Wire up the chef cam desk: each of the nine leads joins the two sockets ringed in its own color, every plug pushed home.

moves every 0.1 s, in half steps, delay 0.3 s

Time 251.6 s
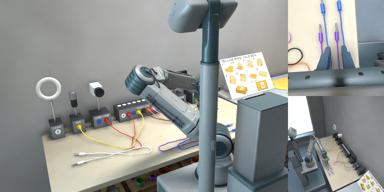C521 R583652545537592517542500409022e494571486

hold
R502506502
R505514503
R511524507e503504524
R515534508500500498500e510502531
R518544510e519494536
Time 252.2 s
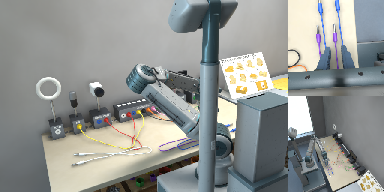C521 R583654546537592517542500409022e495571488

R520550509502500500500e528490542
R520550509e531490546
R515546508e530492542
R511538507e525492535
R509530505e522494527
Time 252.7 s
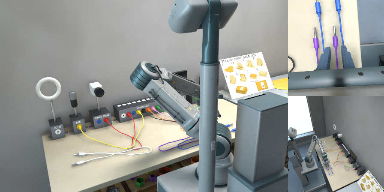C521 R588666548538591517542500409022e500570499

R507520503e515496518
R504514501e510498511
Re505498505
hold
R502508500500500500500
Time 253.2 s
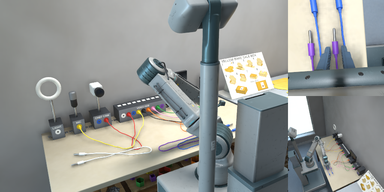C521 R590673549538591517542500409022e505569505

hold
R502506502500500500478
hold
hold
hold
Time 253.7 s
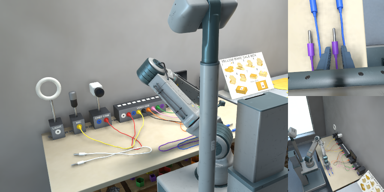C521 R590673549538591517541499409021e504570505

hold
hold
R498494502
R499476504
R491452509502496502500
R482434519502490500500
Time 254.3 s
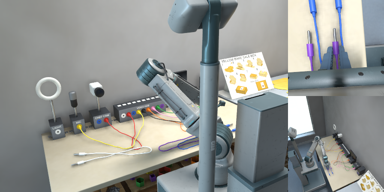C521 R590672549538591517542499409012e504570505

R463428538500476498500
R447430554500460498500
R438442563500450500500
R435458568500446500500e525464466
R432472572500444500500e532466481
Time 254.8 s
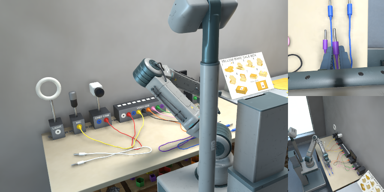C521 R581655558534591525560500420012e501566493

R428482573502444500500
R430490573502446500500
R430496573500446500500
R428502575500444500500e548476527
R428504575502444502500e544484536
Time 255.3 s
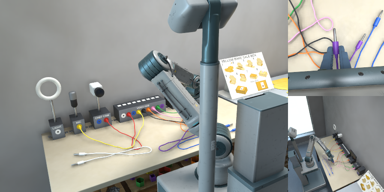C521 R565650575519591537589500455012e510557488

R428508573502446502500
R428512573502446500500
R429522571500444500500
R433532570500446502500e520522568
R439538567500454502500e508534570
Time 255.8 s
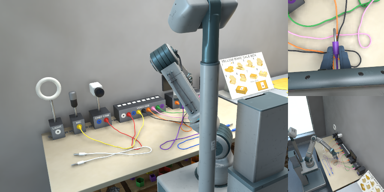C521 R545651595499590543600499504012e520554498

R446540562500464500500e499540567
R459538552500478500500e494540555
R474534542502488502500e492536544
R484526529e492526527
R492516517500500500500e494516517
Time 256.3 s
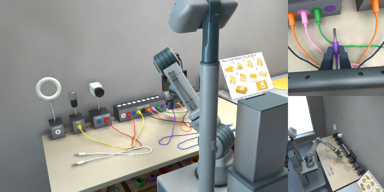C521 R530660612483591539592500540012e521563515

R497506508
hold
hold
hold
R499500506
